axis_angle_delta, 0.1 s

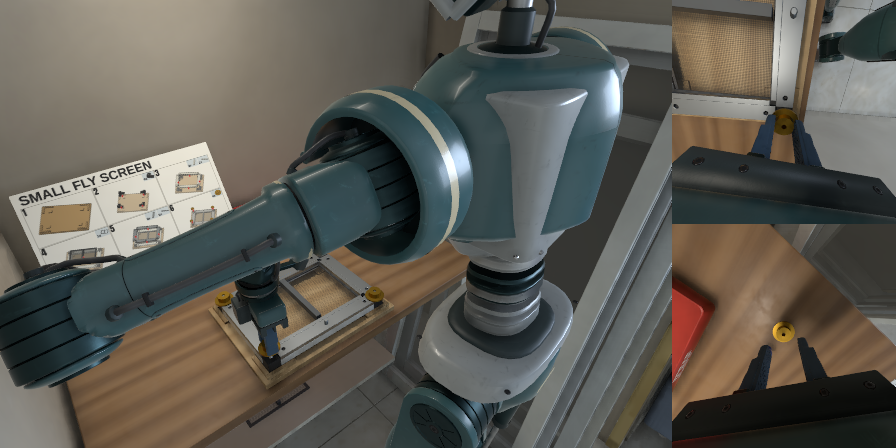R 430 -226 891, 0 0 -100, -73 -69 0, 38. L 264 255 899, 0 0 -100, -96 26 0, 25. Base. Camera -208 524 1479, 61 -58 -54, -71 -71 -4

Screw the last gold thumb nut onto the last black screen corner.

right position: 0.0 0.0 -0.8; rotation: 0.43 -0.72 -0.54 0.2
left position: 0.0 0.1 -0.3; rotation: -0.30 -0.61 -0.73 0.1; gripper: 1.4
